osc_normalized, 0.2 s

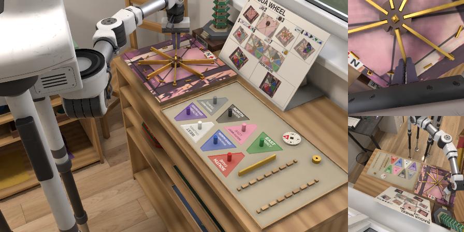R 649 560 55, -1 0 -100, -95 32 1, 5. Base. Camera 243 -871 939, 19 74 -65, 96 -29 -4

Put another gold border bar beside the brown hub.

[-0.006, -0.004, -0.034, 0.000, 0.000, 0.000, 1.00, 0.000, 0.000, 0.000]
